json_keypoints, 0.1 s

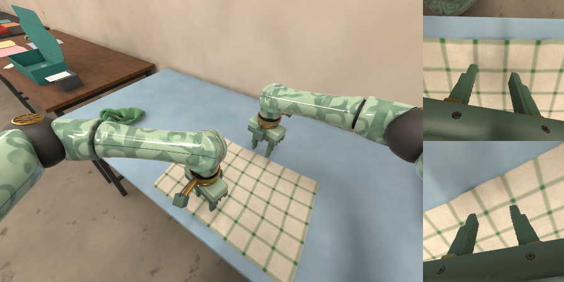R 587 -180 74, -1 -3 -100, -74 -67 3, 47. L 395 15 75, 0 1 -100, 74 67 0, 47. Base. Head 0 45. Camera 160 0 545, 71 0 -71, 0 -100 0
{"right": {"points": [588.7, -176.8, 193.8, 611.8, -157.6, 72.9, 562.1, -202.8, 74.9]}, "left": {"points": [395.4, 14.5, 195.3, 420.3, 37.9, 75.5, 370.5, -7.0, 75.2]}, "base": [0.0, 0.0, 0.000], "head": [-0.002, 0.785]}

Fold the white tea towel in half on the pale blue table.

{"right": {"points": [604.7, -170.7, 190.2, 624.7, -148.3, 69.2, 582.2, -200.3, 71.3]}, "left": {"points": [378.2, 7.5, 191.8, 399.3, 34.3, 72.0, 356.6, -17.5, 71.7]}, "base": [0.0, 0.1, 0.000]}
